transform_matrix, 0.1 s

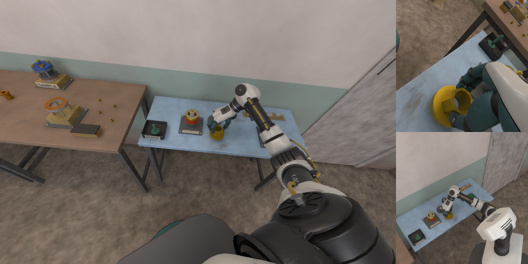R 470 -406 64, 0 0 -100, 29 96 0, 38, tips 15 21 124, 24 75 125, 6 74 125, -10 40 60, -21 40 55. Base. Head -30 45. Camera 137 -46 655, 49 -35 -80, -49 -87 8
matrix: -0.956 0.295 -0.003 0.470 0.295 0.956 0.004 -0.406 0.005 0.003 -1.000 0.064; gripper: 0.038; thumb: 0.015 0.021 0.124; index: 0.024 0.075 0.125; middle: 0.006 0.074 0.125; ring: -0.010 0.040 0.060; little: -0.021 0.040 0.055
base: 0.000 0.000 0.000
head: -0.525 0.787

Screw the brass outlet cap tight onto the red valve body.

matrix: -0.956 0.295 -0.002 0.472 0.295 0.956 0.004 -0.405 0.003 0.003 -1.000 0.108; gripper: 0.023; thumb: 0.017 0.041 0.119; index: 0.023 0.065 0.123; middle: 0.005 0.063 0.122; ring: -0.010 0.041 0.058; little: -0.021 0.041 0.053
